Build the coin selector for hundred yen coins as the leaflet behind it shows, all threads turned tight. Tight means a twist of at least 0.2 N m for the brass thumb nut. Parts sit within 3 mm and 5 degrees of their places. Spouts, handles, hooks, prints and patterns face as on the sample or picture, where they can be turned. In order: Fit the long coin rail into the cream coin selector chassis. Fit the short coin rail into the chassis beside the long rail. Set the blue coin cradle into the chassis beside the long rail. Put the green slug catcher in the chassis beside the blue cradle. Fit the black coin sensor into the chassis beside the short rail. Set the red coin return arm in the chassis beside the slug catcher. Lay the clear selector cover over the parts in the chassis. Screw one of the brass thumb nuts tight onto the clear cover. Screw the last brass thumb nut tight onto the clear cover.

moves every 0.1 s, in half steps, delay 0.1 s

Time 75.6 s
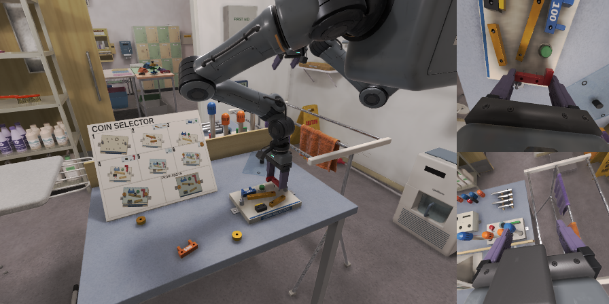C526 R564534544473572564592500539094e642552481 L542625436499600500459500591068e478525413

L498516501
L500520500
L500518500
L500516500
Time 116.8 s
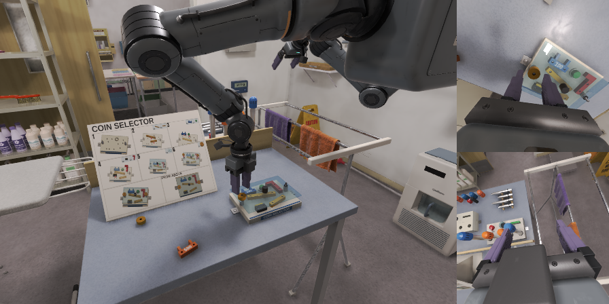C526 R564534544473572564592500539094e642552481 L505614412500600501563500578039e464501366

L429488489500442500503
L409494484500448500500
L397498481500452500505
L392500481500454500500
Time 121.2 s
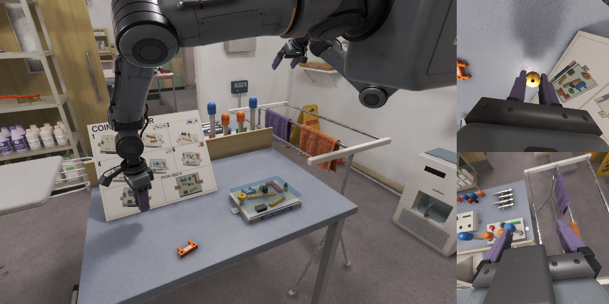C526 R564534544473572564592500539094e642552481 L432616400499600500435499576028e465494358

L600478527499484498500
L607494528500484500500
L607500528500482500500
L607502528501482497500
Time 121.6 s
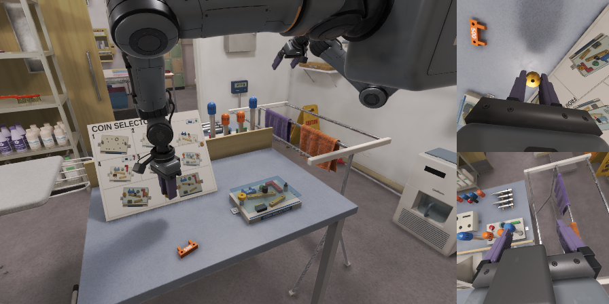C526 R564534544473572564592500539094e642552481 L452614405499600500427499568028e466492354

L607502528501484497500
L607500528500484500500
L607500528500482500500
L607500528499482498500
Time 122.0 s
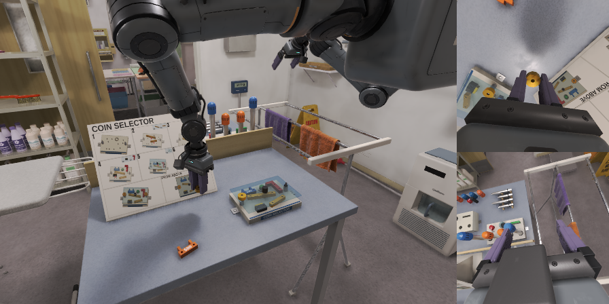C526 R564534544473572564592500539094e642552481 L479614413499600500418499557028e465495358

L607500528499484498500e490522555
L607500528500484500500
L606500529500482500500
L608502525499482498500
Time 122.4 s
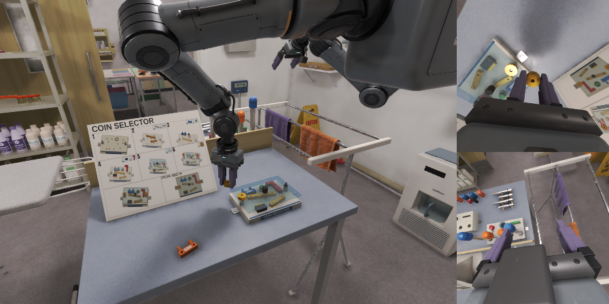C526 R564534544473572564592500539094e642552481 L502614419499600500411500545028e463501371

L607500528502484499500
L607500528500484500500
L606500529500482500500e525552612
L607500528499482498500e538552617
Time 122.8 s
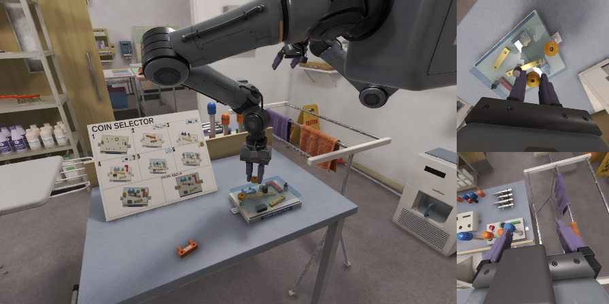C526 R564534544473572564592500539094e642552481 L523614424500600500407500536028e465510386

L605502527499482498500e551552615
L595508525500484500500
L578512521500486500500
L550514512
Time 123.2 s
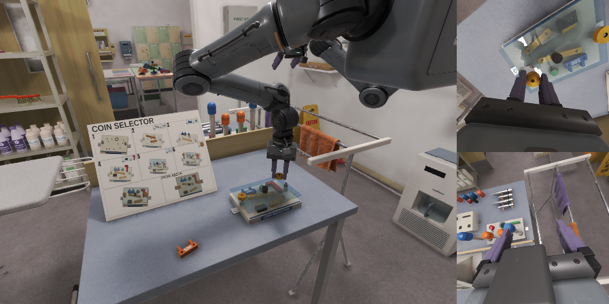C526 R564534544473572564592500539094e642552481 L547615431500600500403500523028e478523415

L525516506500496500500
L509510500
hold
L500500500
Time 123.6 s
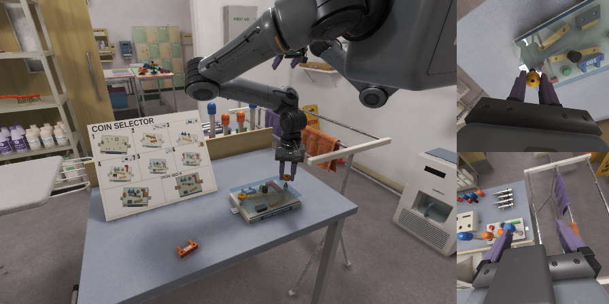C526 R564534544473572564592500539094e642552481 L550618431500600500402500521028e481526417

hold
hold
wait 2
L500508500
L501516502
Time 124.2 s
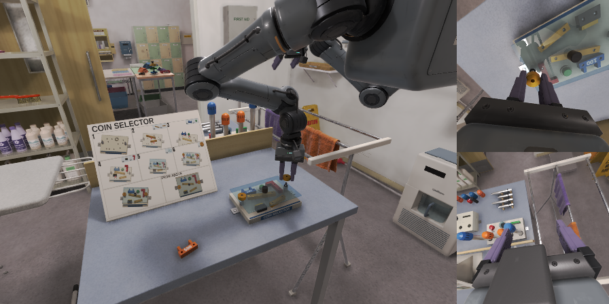C526 R564534544473572564592500539094e642552481 L550618432500600500402500521028e481526417

L500520500
L500520500
L500516500
L500514500
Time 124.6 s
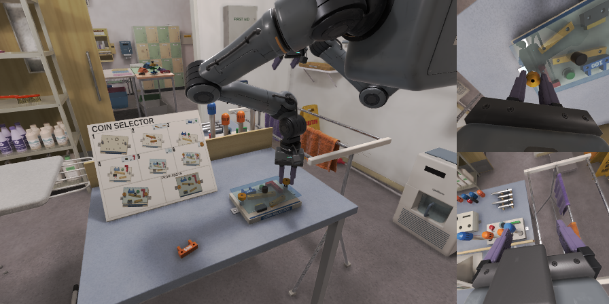C526 R564534544473572564592500539094e642552481 L550622432500600500402500521028e481528416

L500508500
L500504500500500500500
hold
hold
L501504502500546500500
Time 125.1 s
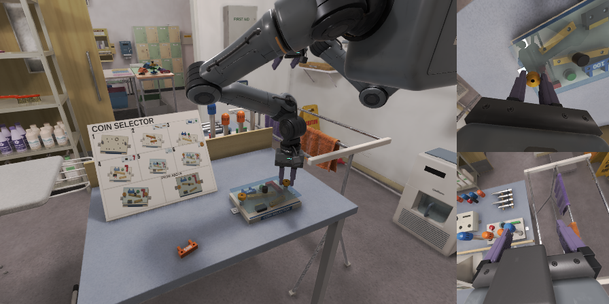C526 R564534544473572564592500539094e642552481 L550623432500600500402500521028e482529416

L501504502500592500500e501484522
L501504502500606500500
L501504502500608500500
L500504500500610500500e505480524
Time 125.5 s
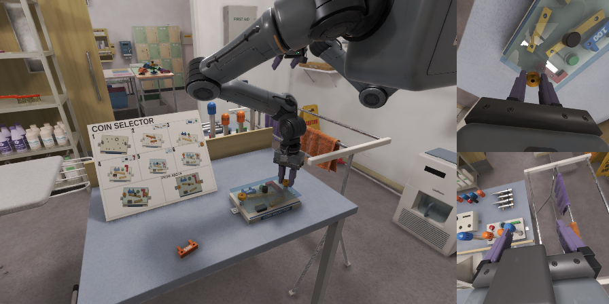C526 R564534544473572564592500539094e642552481 L550623432500600500427500568028e482526419

L500504500500610500500
L500504500500610500500
L500504500500610500500e511478528
L500504500501610502500
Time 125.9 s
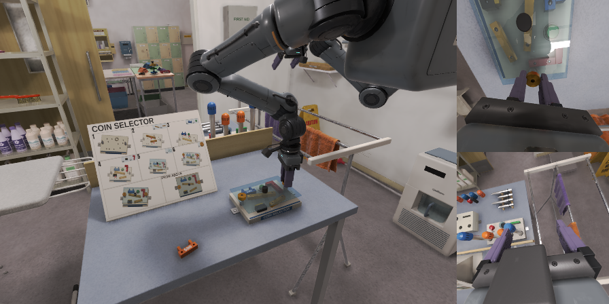C526 R564534544473572564592500539094e642552481 L550623432500600500500500600028e482522424

L500504500501610502500
L500504500500610500500e509490516
L500504500501610502500e504496509
L500504500501610502500e503502503
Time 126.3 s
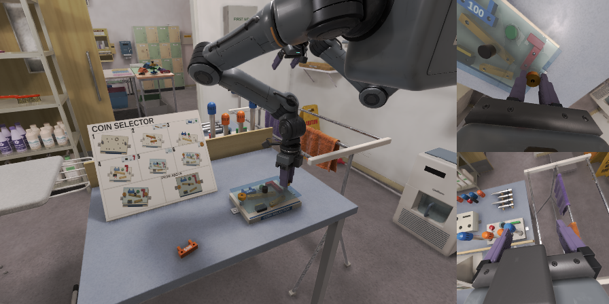C526 R564534544473572564592500539094e642552481 L550623432500600500574500568028e484517429

L500504500500610500500e503500501
L500504500500610500500e502502499
L500504500501610502500e503504501
L500502500501610502500e500504500
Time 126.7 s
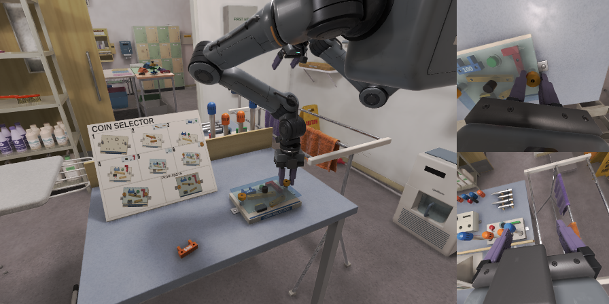C526 R564534544473572564592500539094e642552481 L550623432500600500600500492028e484517430

L500502500500610500500e503502501
L500502500500610500500
L500502500501610502500e502500504
L498502501500610500500e498502496
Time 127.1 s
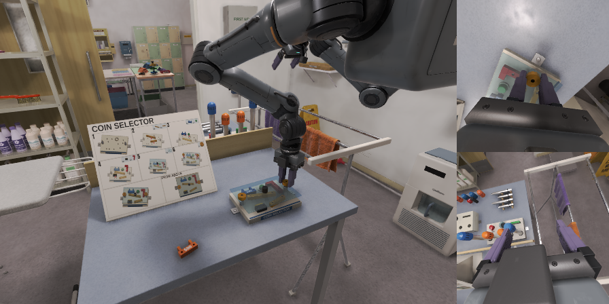C526 R564534544473572564592500539094e642552481 L550623432500600500561500421028e484516431

L498502501500610500500e497504495
L498502501501610502500
L498502501500608500500
L498502501500608500500
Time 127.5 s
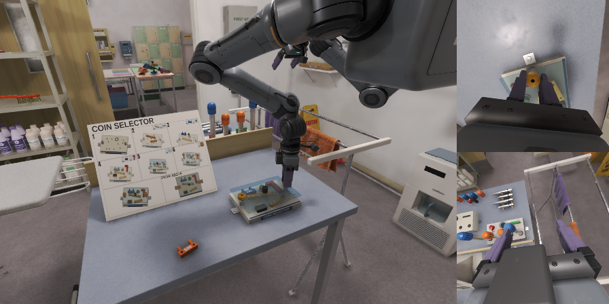C526 R564534544473572564592500539094e642552481 L550623432500600500473500404028e485515432

L498502501500602500510
L498502501500564500509
L498502501500522500500
hold
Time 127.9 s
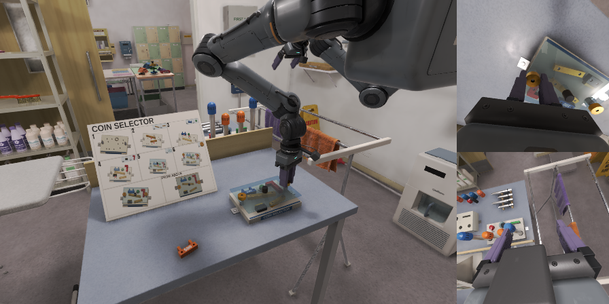C526 R564534544473572564592500539094e642552481 L550623432500600500425500434028e487512436

hold
hold
L500500500500492500500
L500500500500456500500
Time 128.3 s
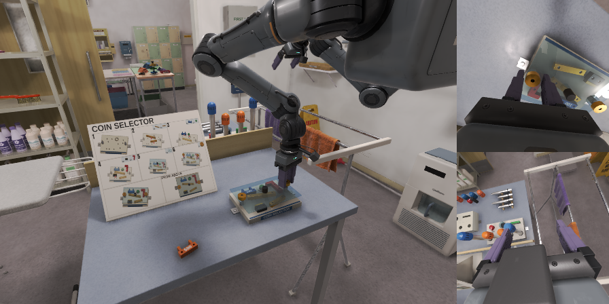C526 R564534544473572564592500539094e642552481 L550624432500600500424500435037e487512436

L500500500500416500500
L500500500500396500500
L500500500502394499500
L500500500502394499500e490520474
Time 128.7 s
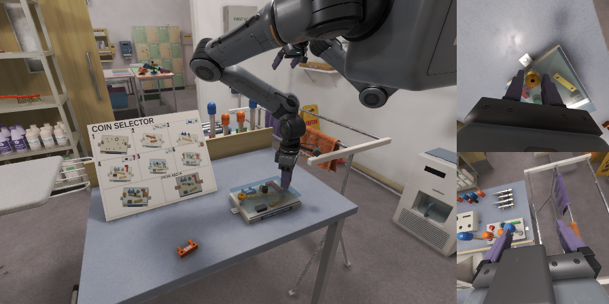C526 R564534544473572564592500539094e642552481 L550624432500600500477500403037e484517430

L502500499500394500500
L501500502500394500500
L500502500500394500500
L499502498500394500500
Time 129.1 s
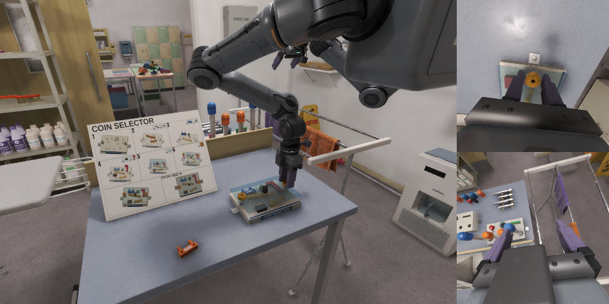C526 R564534544473572564592500539094e642552481 L550623432500600500545500411037e483521426

L500500500500394500500
L500500500500394500500e499516483
L500500500500394500500
L501500502500394500500
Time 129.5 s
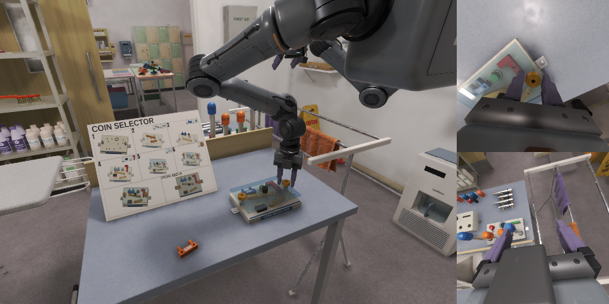C526 R564534544473572564592500539094e642552481 L550624432500600500596500471037e482525420

L500500500500394500500
L500500500500396500500
L500500500500396500500
L500500500501394502500e502514486
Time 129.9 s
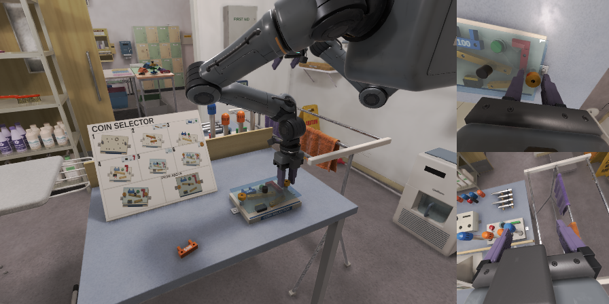C526 R564534544473572564592500539094e642552481 L550624432500600500587500549037e481529415

L500500500501392502500
L501500502500394500500
L499502498500394500500
L499500498500394500500
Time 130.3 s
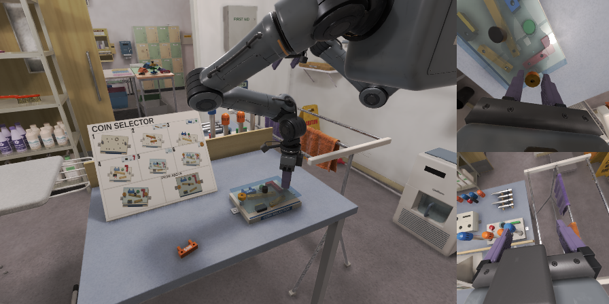C526 R564534544473572564592500539094e642552481 L550624432500600500525500597037e482533412

L502500499500394500500e500512487
L500500500500394500500e500498504
L501500502500394500500e498496505
L501500502502394499500e499500498
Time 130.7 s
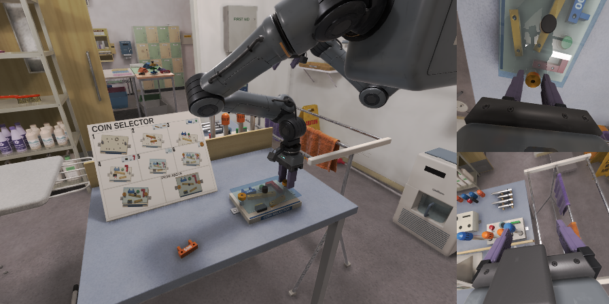C526 R564534544473572564592500539094e642552481 L550624431500600500447500585037e482535409

L500500500500402500500e499496503
L499500498500440500500
L501500502500480500500
L502500499500496500500
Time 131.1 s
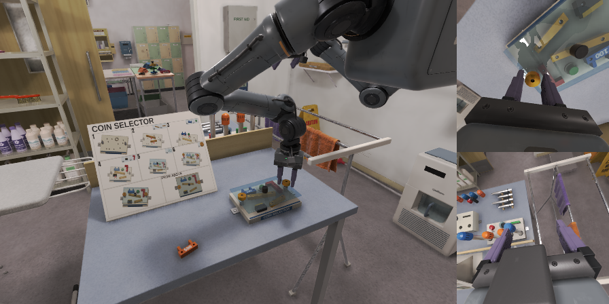C526 R564534544473572564592500539094e642552481 L550624432500600500406500534037e482534409

L500500500500500500463
hold
hold
hold
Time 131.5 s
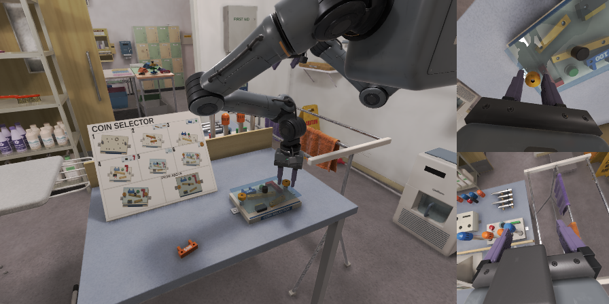C526 R564534544473572564592500539094e642552481 L550624432500600500406500534033e482534409

hold
hold
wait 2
L500500500500544500500e497490512
L500500500500590500500
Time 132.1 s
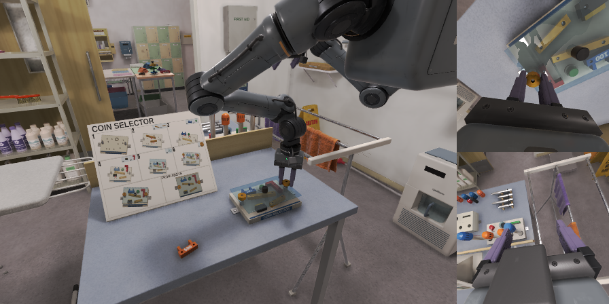C526 R564534544473572564592500539094e642552481 L550624432500600500406500534028e482534409

L500500500500604500500
L500500500500606500500
L500500500500606500500e499482522
L500500500500606500500
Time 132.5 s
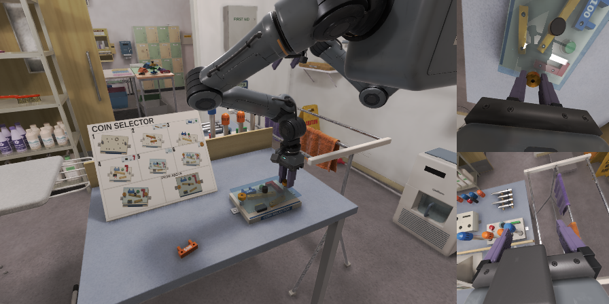C526 R564534544473572564592500539094e642552481 L550624432500600500462500592028e482530414

L500500500500606500500
L500500500500606500500
L500498500500606500500e503480525
L500498500501606502500
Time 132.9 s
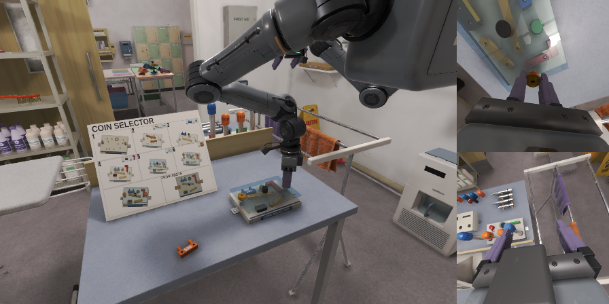C526 R564534544473572564592500539094e642552481 L550624432500600500540500592028e482526419

L500498500501606502500
L500498500501606502500
L500498500501606502500e504476529
L500498500501606502500
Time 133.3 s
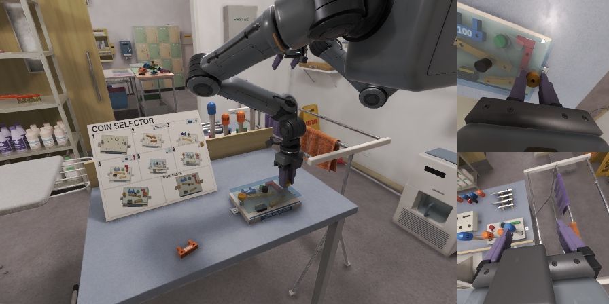C526 R564534544473572564592500539094e642552481 L550624432500600500590500544028e482524422

L500498500501606502500
L500498500501606502500
L500498500501606502500
L500498500501606502500e504490514
